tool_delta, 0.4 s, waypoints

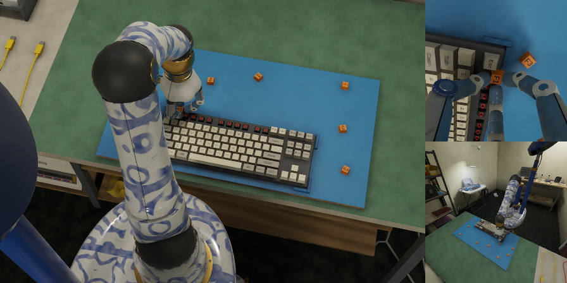R -103 1229 726, 0 100 -1, 53 1 85, 12, tips 0 -16 147, 14 9 147, -8 4 146. Base. Camera 2132, -3 89 46, 100 3 0

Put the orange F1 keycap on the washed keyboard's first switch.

R500500500500500500488t500504498i495497497m504498498 B500500500
